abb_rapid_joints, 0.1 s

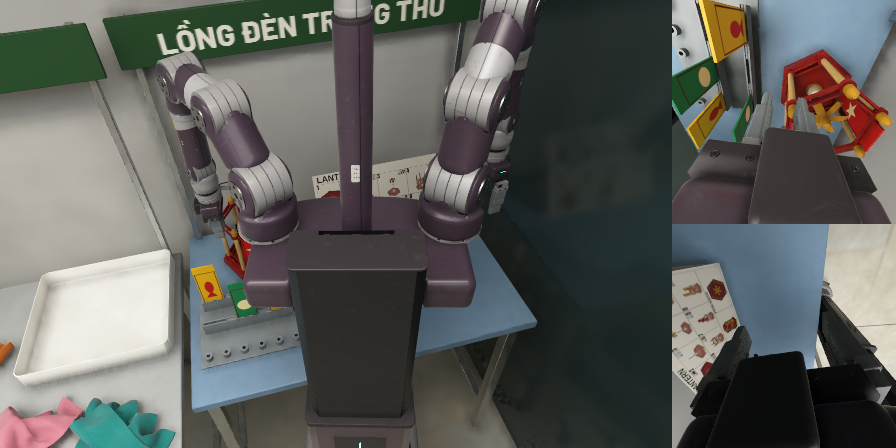R joints 32 13 17 139 1 12 35, 260 -310 379, 0 0 -100, -93 -38 0, 94. L joints 42 40 35 99 3 6 56, 305 405 223, 0 -1 -100, 99 17 0, 30. Torso joints 961. Base. Camera -637 -10 1140, 72 6 -69, 4 -100 -5
T_ROB_R: MoveAbsJ [31.6,12.9,16.5,138.7,0.6,11.9,35.5], vmax, fine, tool0;
T_ROB_R: g_MoveTo 94.0;
T_ROB_L: MoveAbsJ [41.6,40.5,34.6,99.3,2.7,5.9,55.5], vmax, fine, tool0;
T_ROB_L: g_MoveTo 29.8;
Set_torso [961.1];
Set_base [0.0,0.0,0.0];

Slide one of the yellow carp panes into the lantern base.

T_ROB_R: MoveAbsJ [31.5,12.7,16.9,138.5,0.6,11.8,35.6], vmax, fine, tool0;
T_ROB_L: MoveAbsJ [50.1,40.8,35.5,102.9,3.3,1.2,48.8], vmax, fine, tool0;
Set_base [-0.1,-0.1,0.0];
